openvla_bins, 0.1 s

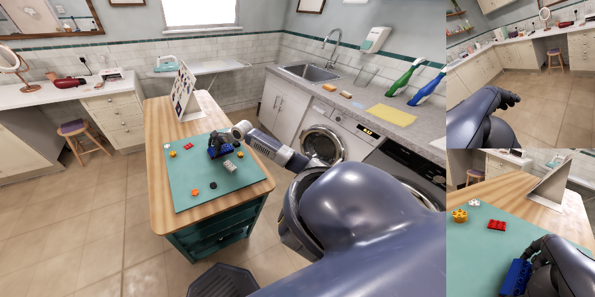R -55 12 763, -32 75 57, -44 -66 61, 39, tips 15 10 124, 14 83 125, 6 45 63, -10 43 56, -22 41 50. L -437 333 159, -5 37 93, 92 38 -11, 96, tips 15 12 123, 21 -106 124, 4 -106 125, -13 -107 122, -28 -104 102. Base. Head -33 45. Camera 592, 0 -70 -71

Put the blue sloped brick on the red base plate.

127 128 128 128 128 128 62 127 117 130 127 139 131 128 128 128 128 128 128 128 128 128 128 128 128 128 128 128 255 128 128 128 128 128 128 128 128 128 128 128 128 128 128 128 128 128 128 128 128
